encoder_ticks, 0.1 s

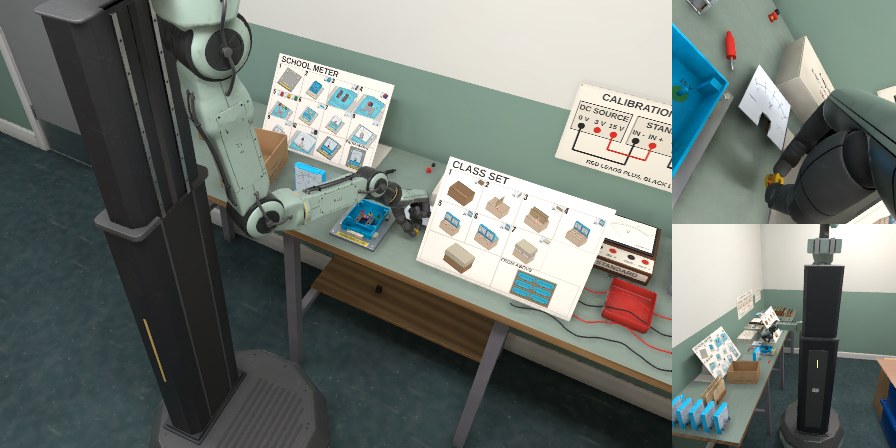R joints -63 3 80 -16 -38 -13, 368 458 842, 42 -5 -91, 24 97 5, 1, tips 20 41 148, 22 69 149, 8 53 77, -13 50 68. Torso joints 823. Base. Camera 626 -711 1947, -29 67 -68, 91 42 2
1336,2079,2956,1863,1610,1903,1,20,41,148,22,69,149,8,53,77,-13,50,68,823,0,0,2048

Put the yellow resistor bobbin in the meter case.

1283,2080,2995,1760,1517,2101,0,21,55,143,24,55,145,8,53,76,-13,50,68,823,0,0,2048
